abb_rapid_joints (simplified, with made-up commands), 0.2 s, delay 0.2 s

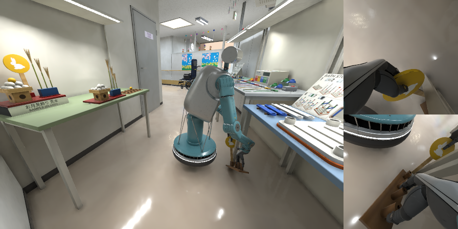R joints 36 18 -47 59 33 -54 -68, 406 -211 220, 1 -49 -87, -12 86 -49, 78, tips 15 4 125, 21 97 127, 4 96 126. L joints 31 18 -38 59 33 -53 115, 419 169 217, 3 -72 -70, 14 -69 71, 4, tips 16 -38 124, 22 -56 125, 4 -57 125. Torso joints 18. Base. Camera -20 -1166 1036, -18 91 -37, 98 18 -1
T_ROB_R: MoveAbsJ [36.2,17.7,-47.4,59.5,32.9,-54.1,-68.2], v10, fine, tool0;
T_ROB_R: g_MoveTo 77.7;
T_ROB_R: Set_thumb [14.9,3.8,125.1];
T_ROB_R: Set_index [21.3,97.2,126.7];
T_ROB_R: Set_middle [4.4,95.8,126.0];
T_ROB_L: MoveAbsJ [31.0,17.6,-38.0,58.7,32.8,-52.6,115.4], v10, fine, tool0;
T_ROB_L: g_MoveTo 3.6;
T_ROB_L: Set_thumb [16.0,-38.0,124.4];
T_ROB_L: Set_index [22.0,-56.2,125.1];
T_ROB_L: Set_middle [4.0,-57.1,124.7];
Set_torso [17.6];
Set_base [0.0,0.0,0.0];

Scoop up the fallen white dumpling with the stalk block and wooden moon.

T_ROB_R: MoveAbsJ [36.4,17.6,-47.1,58.9,33.8,-53.8,-68.9], v20, fine, tool0;
T_ROB_R: g_MoveTo 63.1;
T_ROB_R: Set_thumb [14.5,18.8,125.2];
T_ROB_R: Set_index [20.0,92.1,127.7];
T_ROB_R: Set_middle [5.3,86.2,125.6];
T_ROB_L: MoveAbsJ [30.4,17.9,-37.5,59.0,34.4,-51.4,114.1], v20, fine, tool0;
T_ROB_L: g_MoveTo 0.0;
T_ROB_L: Set_thumb [18.7,-58.4,116.3];
T_ROB_L: Set_index [20.4,-42.7,119.4];
T_ROB_L: Set_middle [4.8,-51.4,122.2];
Set_base [-0.2,0.1,0.0];
